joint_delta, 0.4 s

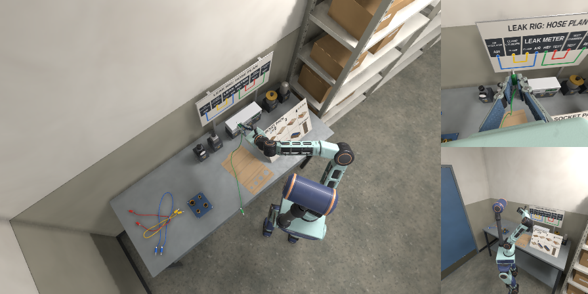R joints 14 38 109 111 -91 55 62, 334 513 1343, 54 67 -52, 83 -53 18, 14. Torso joints 428. Base. Camera -347 354 2737, 35 16 -92, 28 -96 -6

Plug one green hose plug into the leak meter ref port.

R370502306519449527527486
